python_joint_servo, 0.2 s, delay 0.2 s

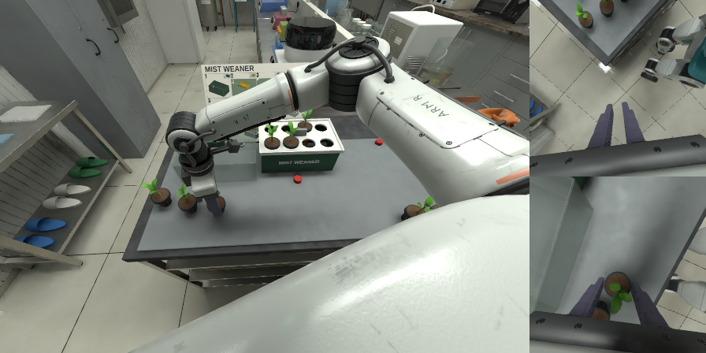R joints 95 9 -109 88 -85 72 -8, 445 4 62, 1 0 -100, -100 8 -1, 59. L joints 105 81 -72 123 111 -115 -10, 311 360 291, 0 0 -100, -84 -54 -1, 20. Torso joints 366. Base. Head -23 52. Camera 140 -29 528, 57 -24 -78, -39 -92 0
right.servo_j([1.654, 0.160, -1.894, 1.529, -1.477, 1.259, -0.148])
right.gripper.move(0.059)
left.servo_j([1.830, 1.408, -1.257, 2.145, 1.936, -2.015, -0.170])
left.gripper.move(0.020)
torso.move(0.366)
base.move(0.000, 0.000, 0.000)
head.move(-0.396, 0.899)

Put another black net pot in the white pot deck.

right.servo_j([1.655, 0.160, -1.893, 1.526, -1.475, 1.263, -0.150])
right.gripper.move(0.053)
head.move(-0.394, 0.899)
